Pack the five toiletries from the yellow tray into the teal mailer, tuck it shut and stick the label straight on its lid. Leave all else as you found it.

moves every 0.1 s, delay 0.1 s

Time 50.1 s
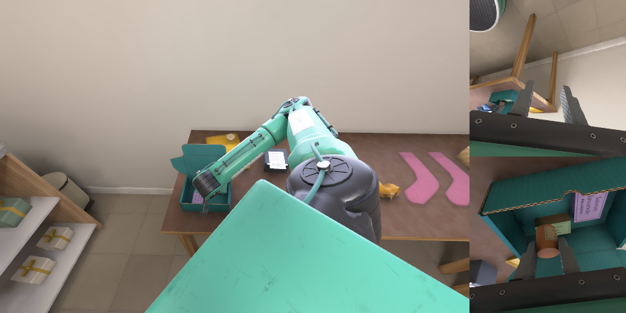C546 R480664357500587550400500501031e554582375 L328627262534582546420500559040e370596166 E448546

R501524499
R501516499
R500508499
R501503499
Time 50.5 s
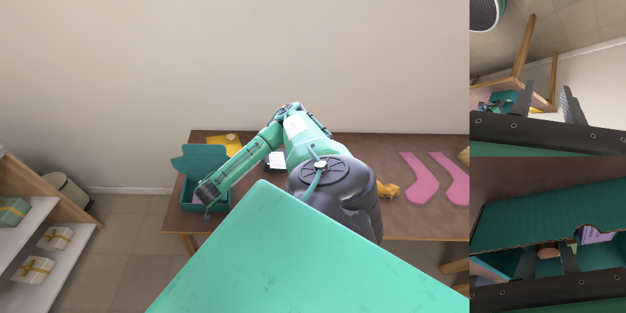C546 R480675357500587550400500501031e551586374 L328627261534582546420500559040e370596166 E448546

hold
hold
R501500500500501500510
R501500500500501500508
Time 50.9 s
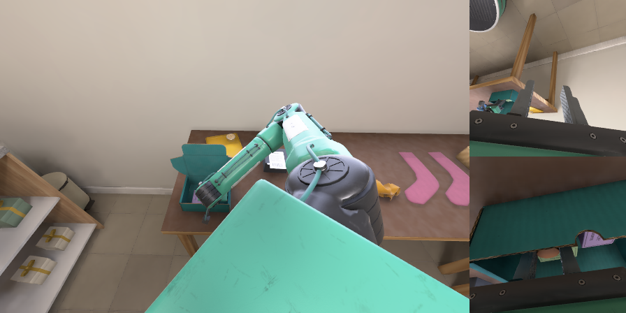C546 R480676357500587550400500501031e551587374 L328627261534582546420500559040e370596166 E448546

hold
hold
R500494499
R500485498
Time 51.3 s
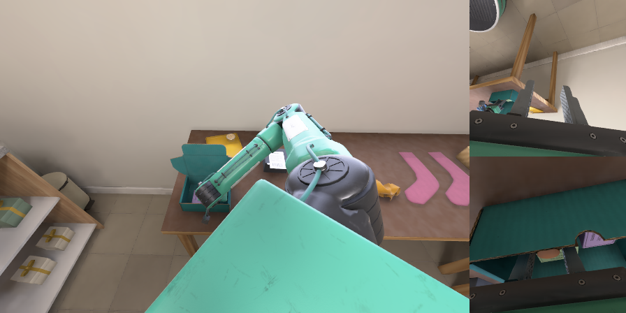C546 R480676357501587550400500501039e551587374 L328627261534582546420500559040e370596166 E448546

R502473498500499500500
R505462498e510482504
R513463501501496501500e520478502
R527474507502491501500e539476497
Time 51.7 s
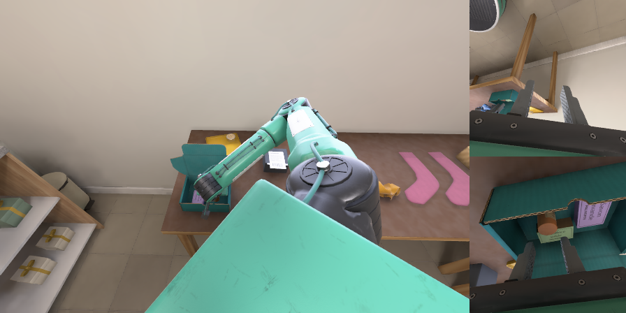C546 R481663356499587550400499499039e554582375 L328627261534582546420500559040e370596166 E448546

R541486514504486502500e557474488
R550495519505482502500e571468480
R551500522505479502500
R550502526505477503500
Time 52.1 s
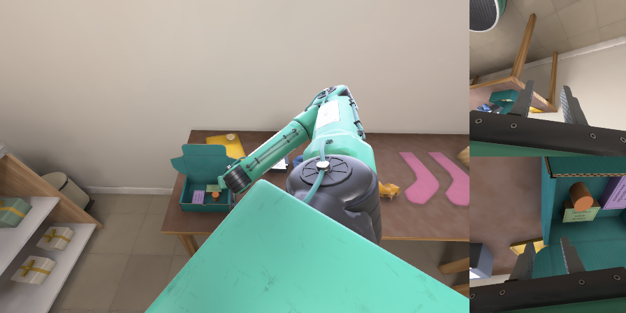C546 R499658363485583553403497477039e578570370 L328627261534582546420500559040e369596166 E448546

R545505531506475504500
R538507536507473504500
R525508541507472503500
R509509546506472503500
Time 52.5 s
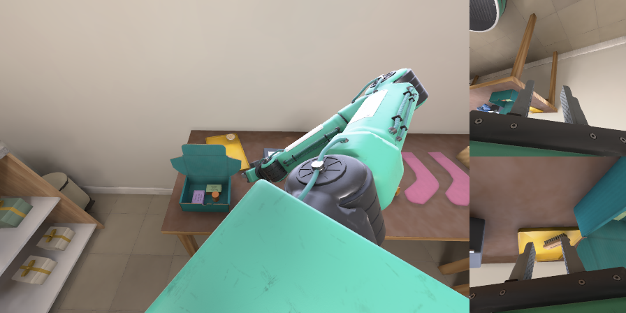C546 R517661378460577550420497441039e603553355 L328627262534582546420500559040e369596167 E448546

R491509546505475503500
R475506544504480503500
R462502539503486502500
R454498531502492501500
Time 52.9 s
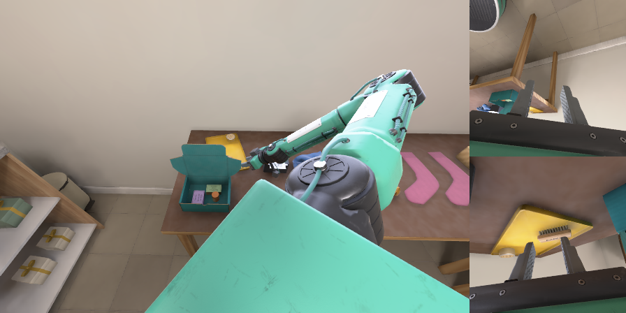C546 R511665398442572538445499417039e602554355 L328627262534582546420500559040e369596167 E448546

R456496522501496501500
R467495513
R480496506
R493498501
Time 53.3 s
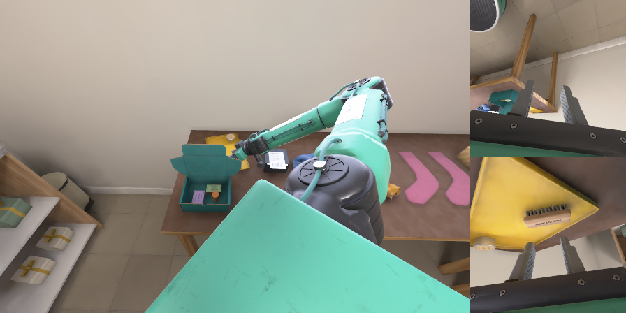C546 R494663408439571535450499414039e593561363 L328627261534582546420500559040e370596166 E448546

hold
hold
hold
R500499499
R500499499500499500540
